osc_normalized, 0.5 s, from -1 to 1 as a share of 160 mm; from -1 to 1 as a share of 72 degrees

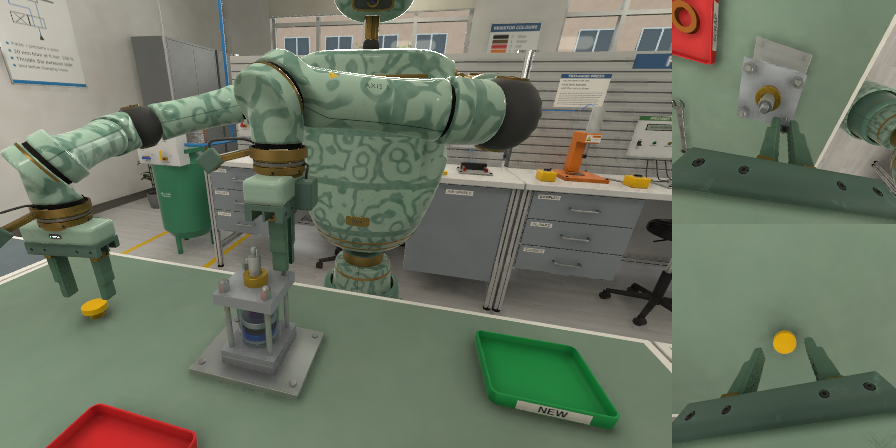R 530 -387 55, 0 -1 -100, 17 -99 1, 56. L 507 -47 151, 0 0 -100, -100 -3 0, 12. Base. Camera 857 106 351, -91 -21 -37, -23 97 2

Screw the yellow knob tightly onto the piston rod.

[0.000, 0.000, 0.000, 0.000, 0.000, 0.000, -0.03, -0.006, 0.004, -0.057, 0.001, 0.000, -0.028, 1.00, 0.000, 0.000, 0.000]
